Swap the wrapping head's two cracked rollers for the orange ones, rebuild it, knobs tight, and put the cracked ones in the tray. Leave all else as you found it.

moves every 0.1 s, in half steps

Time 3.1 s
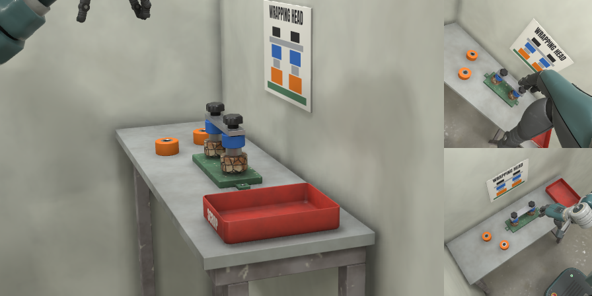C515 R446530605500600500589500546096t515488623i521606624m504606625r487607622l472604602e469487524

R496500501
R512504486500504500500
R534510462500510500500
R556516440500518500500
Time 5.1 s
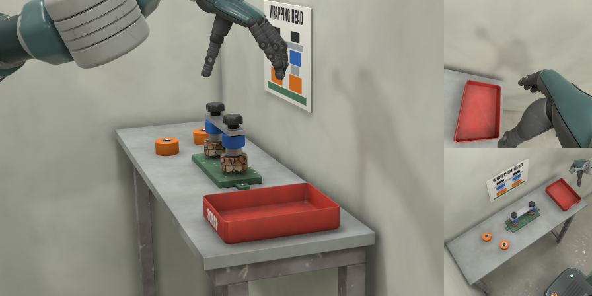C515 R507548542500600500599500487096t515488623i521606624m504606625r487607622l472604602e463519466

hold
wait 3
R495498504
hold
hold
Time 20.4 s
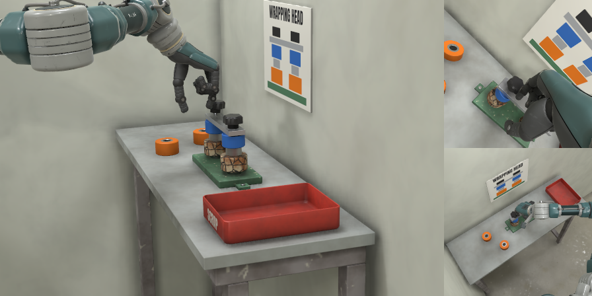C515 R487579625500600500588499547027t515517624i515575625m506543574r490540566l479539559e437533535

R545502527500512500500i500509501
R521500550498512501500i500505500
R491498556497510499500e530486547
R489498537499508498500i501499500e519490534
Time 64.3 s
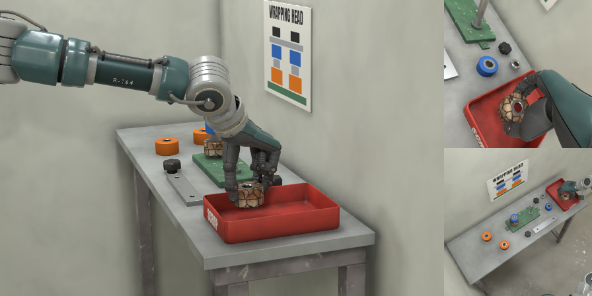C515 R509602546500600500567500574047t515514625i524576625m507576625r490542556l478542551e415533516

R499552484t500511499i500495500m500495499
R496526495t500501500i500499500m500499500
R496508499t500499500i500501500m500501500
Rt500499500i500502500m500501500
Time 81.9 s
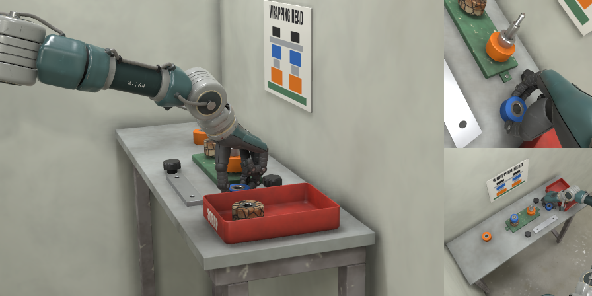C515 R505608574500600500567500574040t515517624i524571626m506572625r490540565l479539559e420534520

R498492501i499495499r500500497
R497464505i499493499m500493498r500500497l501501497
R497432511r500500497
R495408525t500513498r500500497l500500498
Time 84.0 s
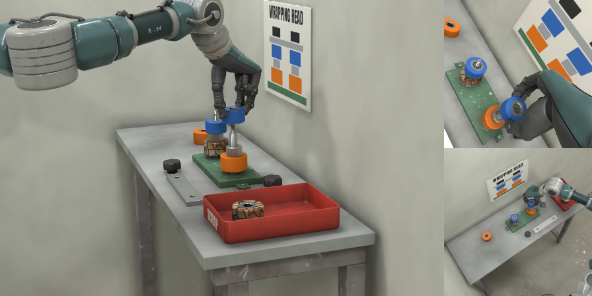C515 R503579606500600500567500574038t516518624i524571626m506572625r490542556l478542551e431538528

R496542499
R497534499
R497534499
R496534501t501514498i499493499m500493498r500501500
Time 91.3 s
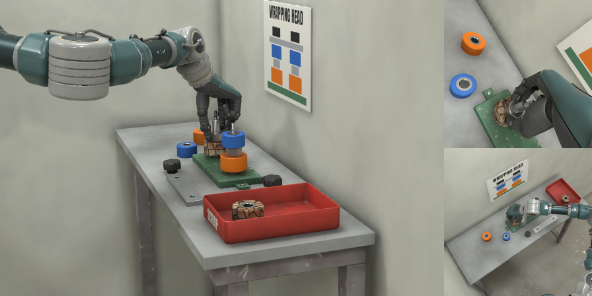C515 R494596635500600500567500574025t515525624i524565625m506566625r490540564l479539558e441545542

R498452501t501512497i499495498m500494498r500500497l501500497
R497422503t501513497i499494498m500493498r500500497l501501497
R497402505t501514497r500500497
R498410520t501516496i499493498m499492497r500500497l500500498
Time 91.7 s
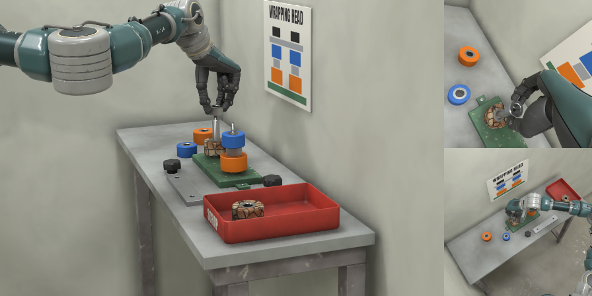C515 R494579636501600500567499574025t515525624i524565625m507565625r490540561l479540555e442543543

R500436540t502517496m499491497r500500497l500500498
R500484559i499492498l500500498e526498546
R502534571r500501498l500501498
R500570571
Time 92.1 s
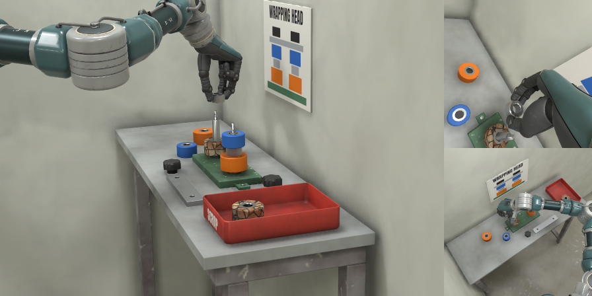C515 R495580649500600500567500574024t515525624i524565625m506565625r491540558l479540552e447542553

R498586566
R498590559t501517496r499501499l500501499
R499594555
R498588547
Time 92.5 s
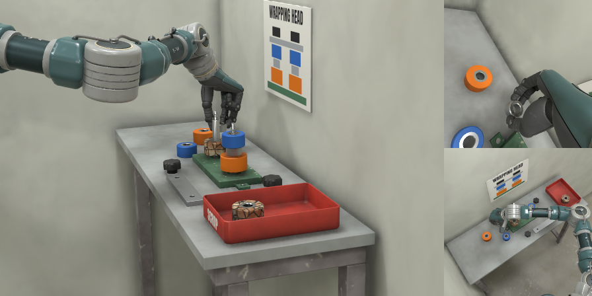C515 R495600661500600500567500574024t515525624i524565625m506565625r490541557l478541552e451550563

R499576536r500501499l500501499
R499552521t500509498i499496499m500496498e501520523
R498526507t500499500i500499500m500499500r500500501l500499500e501506510
R498506501i500501500m500501500r500499501l500499501
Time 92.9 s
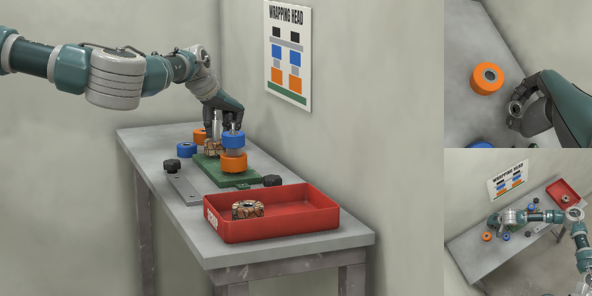C515 R496609665500600500567500574027t515524625i524565625m506566625r490542557l478541551e451555569

R497500499t500499500i500502500m500502500
Rt500499500i500503500m500503500
Rt500498500i500503500m500503500
Rt500492500i500509500m500509500r500500502l501499502
Rt500494500r500499504l501499504
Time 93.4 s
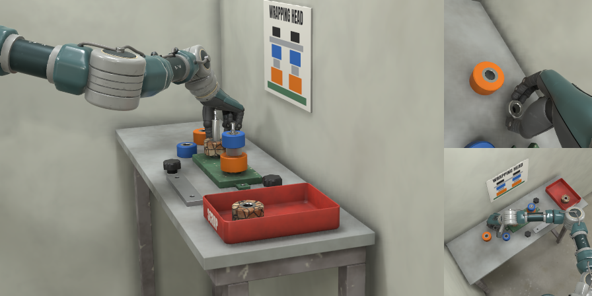C515 R496610665500600500567500574035t515521625i524570625m506571626r490541558l478541552e451555568

R496488501t500499500i500503500m500503500l501499503
R496458501t500497500i500505500m500504500l501498503
R497426497t500492500i500509500m500509500r500500502l501499503
R498404486t500489500i500513500m500512500r500500502
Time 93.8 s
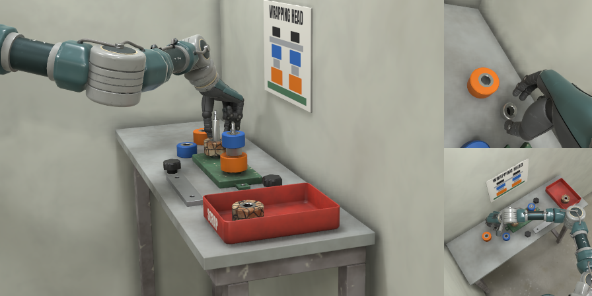C515 R496602665500600500567500574048t515515625i524578625m506579626r490540562l479538556e451552568

R496400470i500509500r500500502
R494416443r500500502l500500501
R493446420r500500502l500500501
R492490404t500499500r500500502l500500501
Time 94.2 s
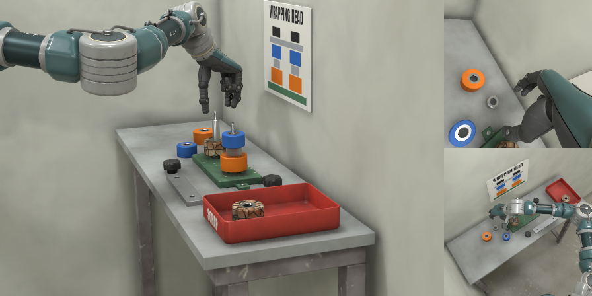C515 R495585653501600500567499574065t515507625i524587625m506587625r490540565l479538558e449546558

R492530404
R495556420l500501501
R496566442t500503500i500496500m500496500
R494566470t500504500i500495500m500495500e487502479
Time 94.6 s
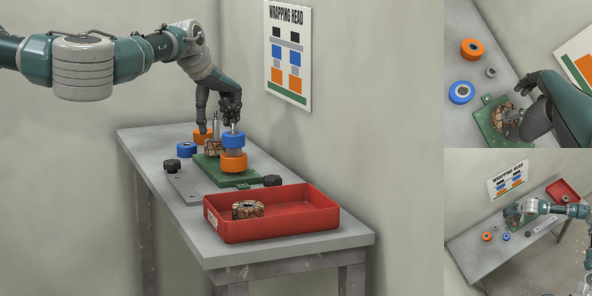C515 R494595636500600500567500574065t515507625i524587625m506586625r490540566l479539559e442546543

R495554491t500504500i500495500m500495500
R498528501t500504500i500495500m500495500
Rt500504500i500495500m500495500
Rt500504500i500495500m500495500
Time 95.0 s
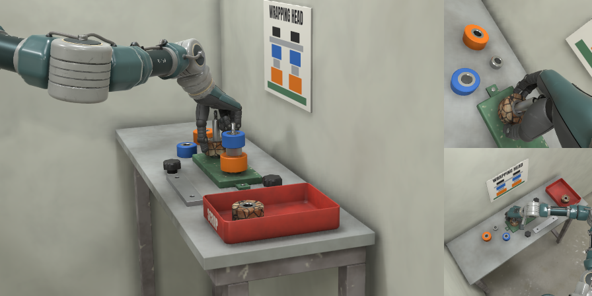C515 R494602635500600500567500574053t515511625i524580625m506580626r490540566l479539560e441546542

Rt500504500i500495500m500495500
Rt500499500i500495500m500495500
Rt500501500i500499500m500499500
Rt500509499i499498500m500497499r500500499l500500499
Rt501517498i499495499m500495498r500500497l500500497
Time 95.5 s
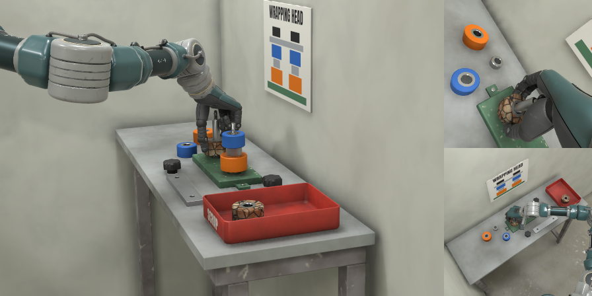C515 R494602635500600500567500574049t515512625i524576626m506576626r490540566l479539559e441546542

R498488501t501520497i499493498m500492497l501500497
R498462501t501517498i499492499r500500497
R498432501t501518497i499490498m500490497r500500497l501501498
R498414501t501519497m500490498l500500498
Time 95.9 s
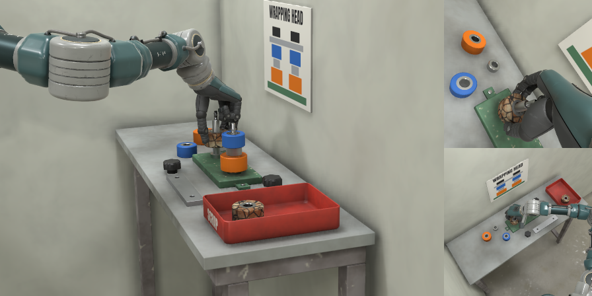C515 R494595635500600500567500574047t515514624i524576625m506576625r490540562l479540556e441545542

R497406499r500500497l500500498
R500398494t500519497i499491499m500491498r500500497l500500498
R505396482
R511402463r500501498l500501498
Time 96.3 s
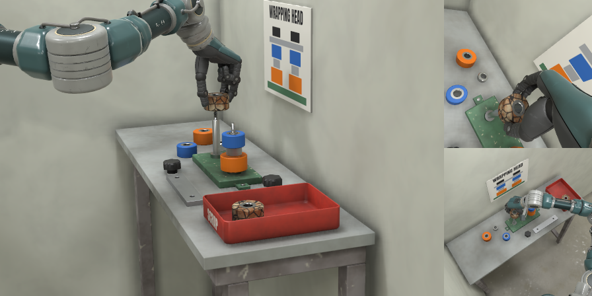C515 R495575633501600500567500574046t515514624i524575625m506576625r490540559l479540554e442541542

R517416442
R523434421
R527454409t501519497r499501499l500501498
R529474402
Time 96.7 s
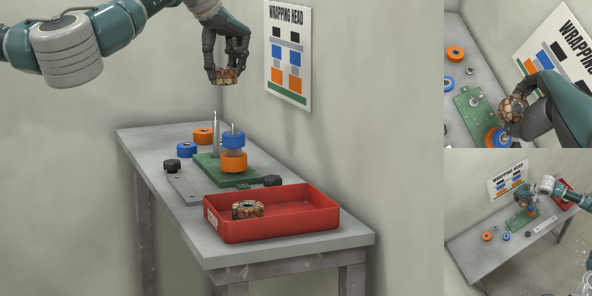C515 R500560617501600500567500574046t515514624i524575625m506576625r490541557l478541552e437537536

R533488401
R532502399r500501499
R532510399
R530520400
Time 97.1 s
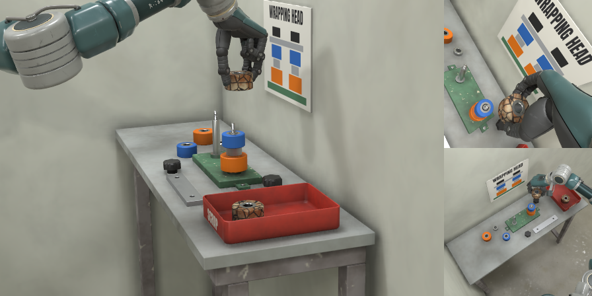C515 R507560596500600500567500574046t515514624i524575625m506576625r490542556l478542551e430536528

R529526402
R530534404
R528538407
R529544408500500500500
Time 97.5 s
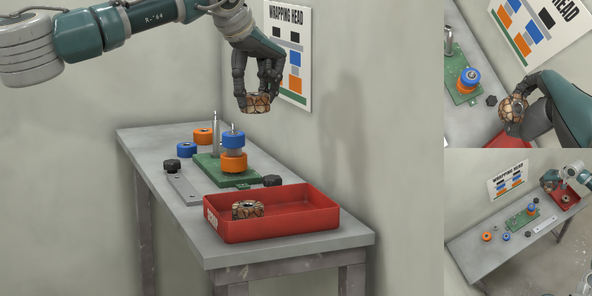C515 R514568575500600500567500574046t515514624i524575625m506576625r490542556l478542551e425535523

R528550411
R524556414
R522562419
R522570425
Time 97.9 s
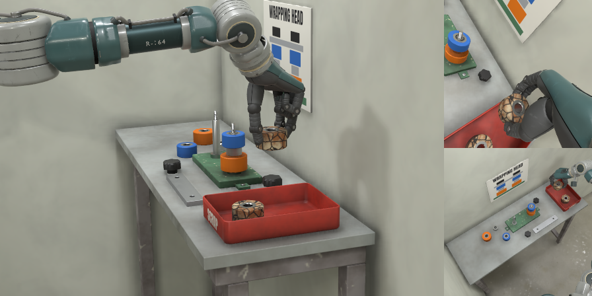C515 R520580556500600500567500574046t515514624i524575625m506576625r490542556l478542551e425535523

R520576432
R517584442
R511586456
R506578473
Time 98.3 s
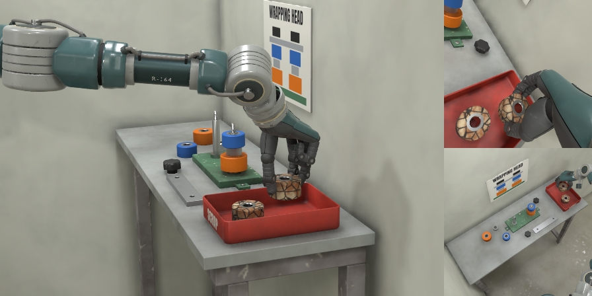C515 R524598543500600500567500574046t515514624i524575625m506576625r490542556l478542551e429539527

R500562487t501512499i500494499m500494499r500501500
R497534497t500503500i500499500m500498500r500501500
R496512501t500499500i500501500m500501500r500499500
Rt500499500i500502500m500501500r500499500
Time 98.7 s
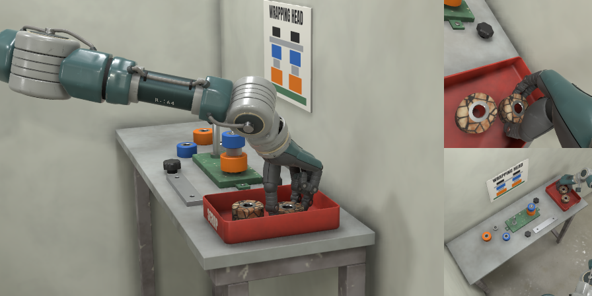C515 R525607541500600500567500574049t515512625i524576626m506577626r490542556l478542551e431542529

Rt500499500i500502500m500502500
Rt500498500i500503500m500503500
Rt500494500i500508500m500508500r500499502l500499501
Rt500493500i500509500m500509500r500498503l501498505
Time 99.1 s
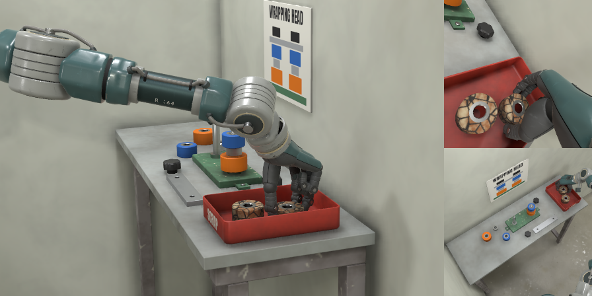C515 R525608542500600500567500574056t515510625i524580626m506581626r490541557l478541551e431542529

R496492501t500496500r500499506l500499504
R496466501l501498504
R494436506r500500503l500499504
R487418530r500500502l501499504
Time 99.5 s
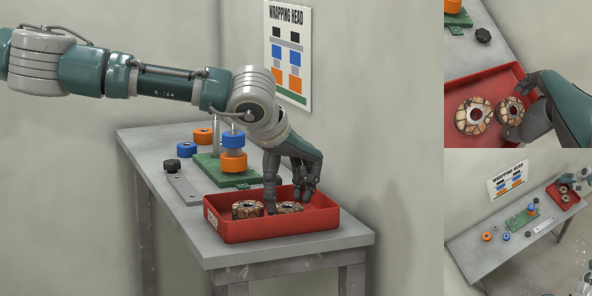C515 R525601542500600500567500574066t515506625i524587626m506587626r490540562l479539556e430540527

R481418557r500500502
R476430580r500500502
R471444592r500500502l500500501
R469456598r500500502
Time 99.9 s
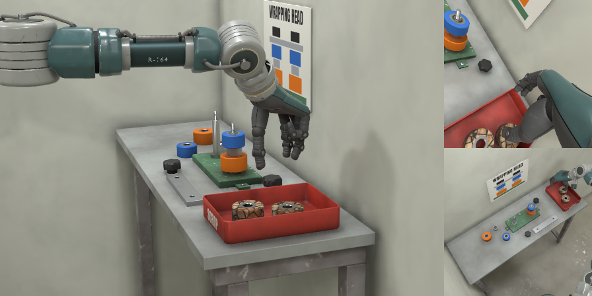C515 R521586557500600500567500574066t515506625i524587626m506587626r490540565l479539559e425536523

R468464601
R468470603
R467474605
R467478605
